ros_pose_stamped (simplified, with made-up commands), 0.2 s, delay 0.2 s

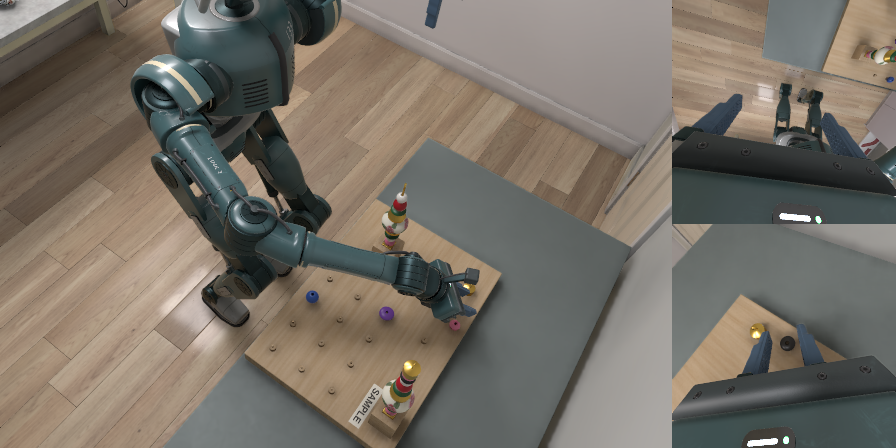R 716 -108 78, 50 50 -70, 71 -71 0, 36. L 391 214 456, 0 0 -100, 0 -100 0, 110. Base. Camera 741 -745 1118, -28 50 -82, 82 57 7
right_pose: {position: {x: 0.7161, y: -0.1078, z: 0.0776}, orientation: {x: -0.853, y: -0.353, z: -0.355, w: 0.148}}
right_gripper: {position: 0.0359}
left_pose: {position: {x: 0.3914, y: 0.2138, z: 0.4562}, orientation: {x: 1.000, y: 0.001, z: 0.000, w: 0.000}}
left_gripper: {position: 0.1100}
base: {forward: 0.0000, left: 0.0000, turn_left: 0.000}

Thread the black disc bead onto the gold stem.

right_pose: {position: {x: 0.7165, y: -0.1066, z: 0.0565}, orientation: {x: -0.853, y: -0.353, z: -0.355, w: 0.148}}
left_pose: {position: {x: 0.3912, y: 0.2136, z: 0.4564}, orientation: {x: 1.000, y: 0.001, z: 0.000, w: 0.000}}
base: {forward: -0.0001, left: 0.0000, turn_left: 0.000}
